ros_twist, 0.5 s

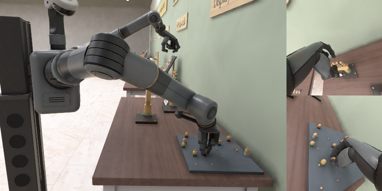R 578 -351 777, 0 1 -100, 81 59 1, 7, tips 17 34 124, 24 57 126, 6 58 125, -13 40 67. L 658 196 1124, 0 0 -100, -100 -3 0, 14, tips 17 -25 107, 26 -68 110, 6 -44 75, -13 -40 67. Base. Camera 130 -974 1156, 29 93 -23, 96 -29 3

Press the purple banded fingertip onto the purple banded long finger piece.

right_twist: {linear: {x: 0.000, y: 0.000, z: 0.003}, angular: {x: 0.00, y: 0.00, z: 0.00}}
right_gripper: {position: 0.000}
right_thumb: {thumb_x: 0.003, thumb_y: 0.018, thumb_z: -0.005}
right_index: {index_x: 0.000, index_y: -0.004, index_z: -0.003}
right_middle: {middle_x: 0.000, middle_y: -0.005, middle_z: -0.003}
right_ring: {ring_x: 0.000, ring_y: 0.000, ring_z: -0.012}
left_twist: {linear: {x: 0.000, y: 0.000, z: 0.000}, angular: {x: 0.00, y: 0.00, z: 0.00}}
left_gripper: {position: 0.014}
left_thumb: {thumb_x: 0.000, thumb_y: 0.000, thumb_z: 0.000}
left_index: {index_x: 0.000, index_y: 0.000, index_z: 0.000}
left_middle: {middle_x: 0.000, middle_y: 0.000, middle_z: 0.000}
left_ring: {ring_x: 0.000, ring_y: 0.000, ring_z: 0.000}
cmd_vel: {linear: {x: 0.000, y: 0.000}, angular: {z: 0.000}}
